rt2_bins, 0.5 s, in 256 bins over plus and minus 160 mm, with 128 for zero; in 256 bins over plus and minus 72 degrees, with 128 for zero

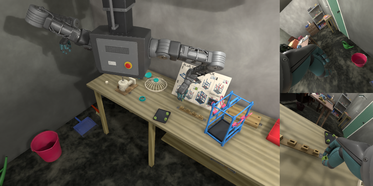R 224 -393 73, 0 -1 -100, -83 56 -1, 11, tips 15 35 124, 23 62 125, 6 61 124, -10 42 56. L 113 523 453, -1 1 -100, 95 -30 -1, 26, tips 15 -26 124, 24 -68 126, 6 -67 125, -10 -40 66. Base. Camera -968 -420 1078, 74 25 -63, 29 -96 -3

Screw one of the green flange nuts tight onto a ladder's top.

0 111 70 180 128 129 94 255 128 128 128 128 128 128 128 128 128 128 128 128 128 128 128 128 128 128 184 128 128 128 128 128 128 128 128 128 128 128 128 128 128 128
